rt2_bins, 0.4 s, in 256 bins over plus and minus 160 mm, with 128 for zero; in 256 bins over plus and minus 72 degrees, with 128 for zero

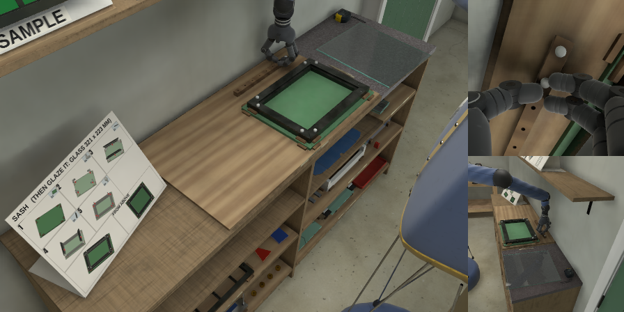R 851 -583 36, 0 0 -100, -98 -18 0, 3, tips 0 -15 158, 15 12 160, -15 8 160. Base. Camera 163 823 1124, 37 -58 -73, -84 -54 0

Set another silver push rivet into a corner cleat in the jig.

0 121 128 155 128 128 128 253 128 128 128 128 128 128 128 128 128 128 128 128
